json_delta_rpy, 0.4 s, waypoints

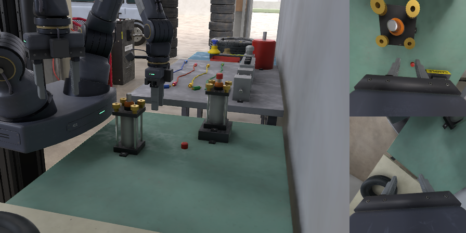R 311 -290 275, 0 0 -100, 57 82 0, 60. L 370 82 152, 0 0 -100, -14 99 0, 40. Base. Camera 814 -864 473, -36 88 -33, 92 38 3

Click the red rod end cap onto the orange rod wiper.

{"right": {"position": {"x": -0.1, "y": 0.1, "z": -0.1}}, "left": {"position": {"x": 79.2, "y": 45.0, "z": -109.9}, "rotation": {"roll": 0.0, "pitch": 0.0, "yaw": 0.5}}, "base": {"forward": -0.2, "left": 0.0, "turn_left": 0.0}}
